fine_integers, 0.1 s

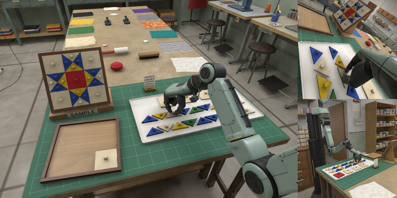R 578 -173 32, 0 0 -100, 99 10 0, 3, tips 20 40 148, 21 71 150, 8 52 90, -13 49 80. Base. Camera 245 339 583, 53 -57 -63, -73 -69 0
57774,-17294,3160,21027,23334,9,268,1962,3990,14831,2130,7126,15011,772,5209,8996,-1343,4873,7968,0,0,0

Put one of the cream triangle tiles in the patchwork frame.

57777,-17298,3505,21045,23312,-6,0,1961,4092,14832,2151,6822,15003,765,5213,9011,-1341,4856,7947,-2,0,0
